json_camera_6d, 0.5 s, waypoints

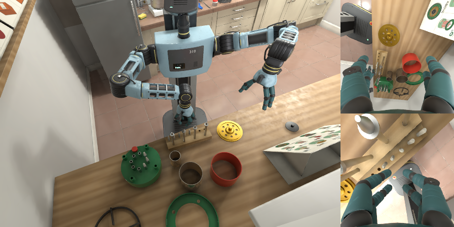R 83 44 1009, 6 65 76, -91 -27 30, 22, tips 18 -19 131, 19 19 131, -19 19 131, -19 -19 131. L 379 -74 787, -8 70 71, 53 63 -57, 112, tips 19 66 131, 19 -66 131, -19 -66 131, -19 66 131. Base. Camera 1650, -9 -62 -78
{"right": {"position": [0.083, 0.044, 1.009], "rotation": [-0.406, 0.707, -0.579, -0.912, -0.275, 0.304], "gripper": 0.022, "thumb": [0.018, -0.019, 0.131], "index": [0.019, 0.019, 0.131], "middle": [-0.019, 0.019, 0.131], "ring": [-0.019, -0.019, 0.131]}, "left": {"position": [0.379, -0.074, 0.787], "rotation": [0.845, -0.329, 0.422, 0.529, 0.632, -0.567], "gripper": 0.112, "thumb": [0.019, 0.066, 0.131], "index": [0.019, -0.066, 0.131], "middle": [-0.019, -0.066, 0.131], "ring": [-0.019, 0.066, 0.131]}, "base": [0.000, 0.000, 0.000]}

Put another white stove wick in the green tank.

{"right": {"position": [0.116, 0.064, 1.009], "rotation": [-0.311, 0.727, -0.613, -0.948, -0.188, 0.257], "gripper": 0.022, "thumb": [0.018, -0.020, 0.131], "index": [0.019, 0.019, 0.131], "middle": [-0.019, 0.019, 0.131], "ring": [-0.019, -0.018, 0.131]}, "left": {"position": [0.379, -0.073, 0.787], "rotation": [0.845, -0.328, 0.422, 0.529, 0.633, -0.566], "gripper": 0.112, "thumb": [0.019, 0.066, 0.131], "index": [0.019, -0.066, 0.131], "middle": [-0.019, -0.066, 0.131], "ring": [-0.019, 0.066, 0.131]}, "base": [0.000, 0.000, 0.000]}
